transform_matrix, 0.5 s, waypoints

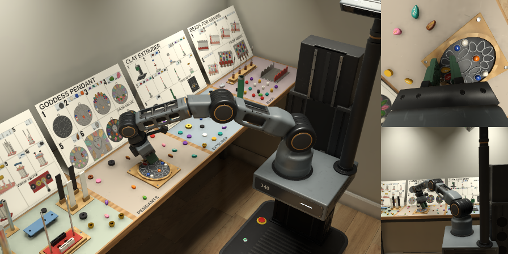R 396 -431 816, -37 20 -91, 47 88 0, 24. Base. Camera 1399 518 1879, -66 -50 -56, -60 80 0
matrix: -0.803 0.466 -0.372 0.396 0.423 0.885 0.196 -0.431 0.420 0.000 -0.907 0.816; gripper: 0.024
base: 0.000 0.000 0.000

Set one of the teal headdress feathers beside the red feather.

matrix: -0.806 0.458 -0.374 0.395 0.416 0.889 0.193 -0.431 0.420 0.000 -0.907 0.836
